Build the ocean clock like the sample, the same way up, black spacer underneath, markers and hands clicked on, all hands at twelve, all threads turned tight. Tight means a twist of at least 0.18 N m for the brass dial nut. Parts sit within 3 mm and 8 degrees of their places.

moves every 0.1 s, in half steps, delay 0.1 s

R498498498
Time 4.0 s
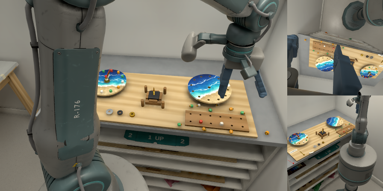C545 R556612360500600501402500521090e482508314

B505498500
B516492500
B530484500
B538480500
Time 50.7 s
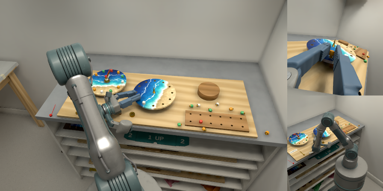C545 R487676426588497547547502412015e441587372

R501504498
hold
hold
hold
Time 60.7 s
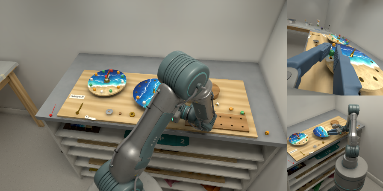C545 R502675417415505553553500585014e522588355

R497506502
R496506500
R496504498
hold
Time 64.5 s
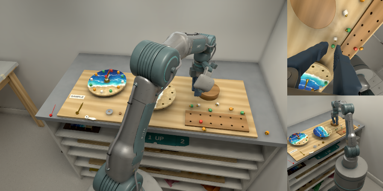C545 R559678423505598481525481405021e504582362

R525544493487456494500
R509532490
R500514492
hold
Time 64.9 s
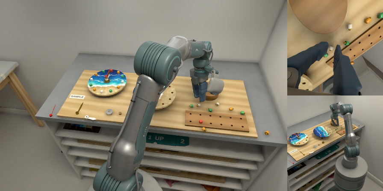C545 R563685422511597477542474413021e505584365

R498500499500500500500
hold
hold
R498510493500506500500
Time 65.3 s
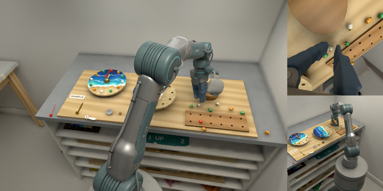C545 R563685422511597477543474413021e505584365

R498524487500512500500
R500532487500512500500
R498530491500508500500
R499524496500504500500
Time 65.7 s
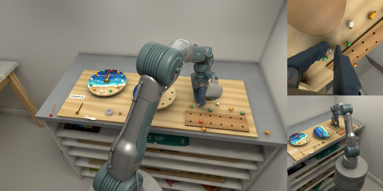C545 R563692421509597476536474410021e507586367

R499518498
R497510497
R497504497
hold
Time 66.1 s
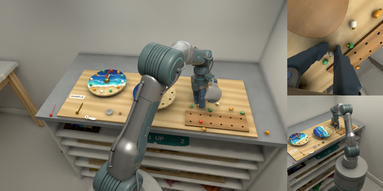C545 R563694421509597477535475410021e508587367

R497504497498500500490
hold
hold
R498502498500500500500
hold
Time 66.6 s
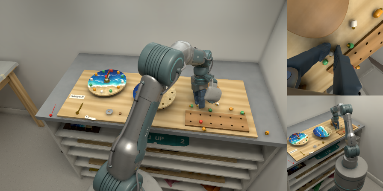C545 R563694420509597476535474410014e508587367

hold
R498482498
R497464497502504500500
R484450498510532502500
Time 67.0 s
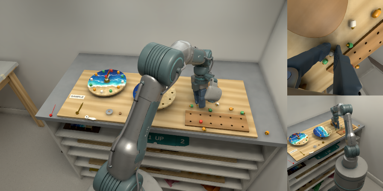C545 R563691420509597477534475409014e507586366

R471452500517564508500
R463460503518586513500
R460466503516596520500
R458472504509600525500
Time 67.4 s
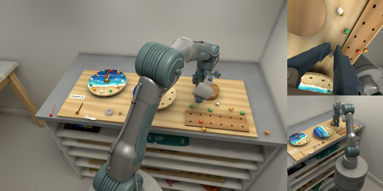C545 R556683421490599488479487403014e507582360

R459476502505600530500
R461478503500598534500
R461478504495596538500
R462480504490594543500
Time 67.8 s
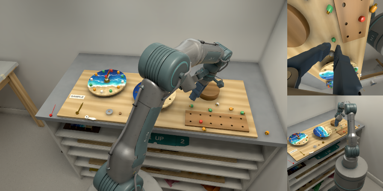C545 R549678422465593506424475441014e510581355

R463482504487592546500
R467482503482590552500
R466482503479586554500
R468482505476580557500
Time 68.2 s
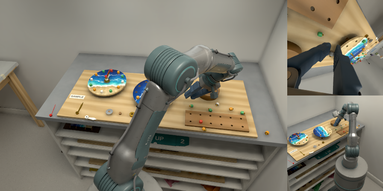C545 R542675423443578526420440502014e514581351

R467482504472576562500
R469484504468572566500
R469484503466568570500
R469484505466564573500
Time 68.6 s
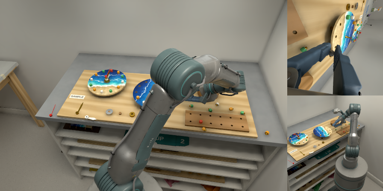C545 R535672424429554546472419551014e518582349

R470482504463560575500
R470484503462554578500
R469486503461548580500
R468490502463544584500
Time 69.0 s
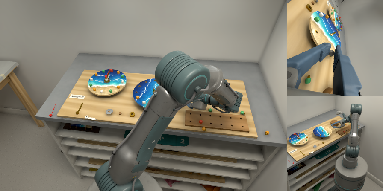C545 R530669425429527565541441569014e520583347

R468494502462540585500
R474502502466532577500
R481510502473522564500
R488520501485512537500
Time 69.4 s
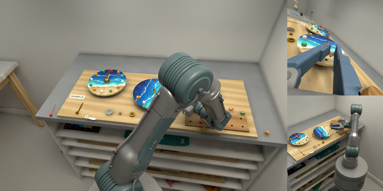C545 R524670426438506578578494563014e523585348

R493522499
R497514498
hold
R498498499500500500500
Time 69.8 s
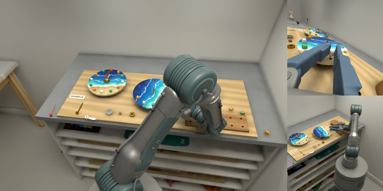C545 R524673426439504579579500561014e525587350

hold
hold
R499504502
R499508504
R498508503
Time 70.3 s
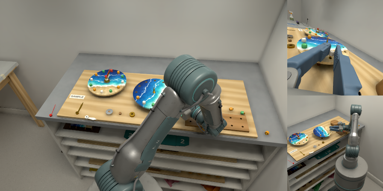C545 R524674427439504579579500561014e526588351

R496506502
R497506500
R498506499
hold
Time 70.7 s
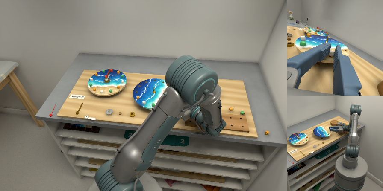C545 R524676427439504579579500561014e527589352

hold
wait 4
R498496499500500500510
R498496499500500500507
hold
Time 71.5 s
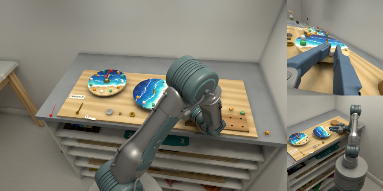C545 R524676427439504579579500561019e527589352

R497496498
R497494498
R500480500500500497500
R503466502505496491500
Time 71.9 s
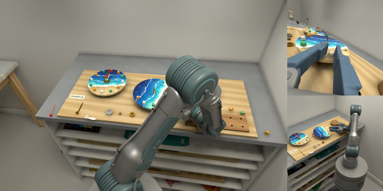C545 R524675427439504579579500561021e526588351

R507462501516486467500
R514466499526478443500
R519476497533468428500
R519486497539462420500
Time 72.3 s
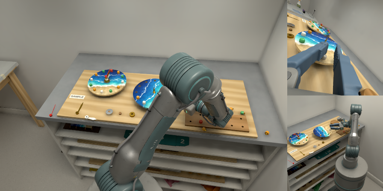C545 R527668427431516570561462569021e521584348

R520494498540456419500
R520496495538452420500
R520500494537446422500
R519502494536442426500
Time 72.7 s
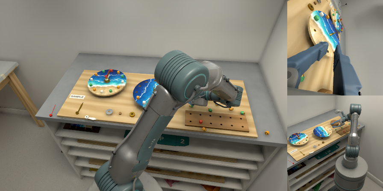C545 R532668427426542552500423563021e518583349

R520504493537438429500
R520504493535436432500
R522506493532430435500
R522506493528426439500
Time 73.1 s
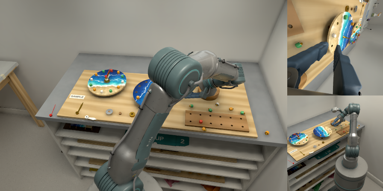C545 R537669426434569531436427526021e514581351

R522508494525422444500
R522508493523418447500
R523508493518414451500
R525508493513412455500
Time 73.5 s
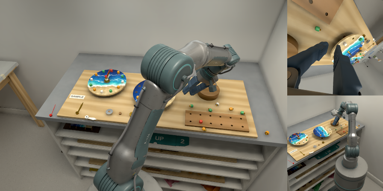C545 R542671425454588510414459468021e509580355

R526510491507408460500
R528514492503406464500
R530518492497404470500
R530524491491406475500
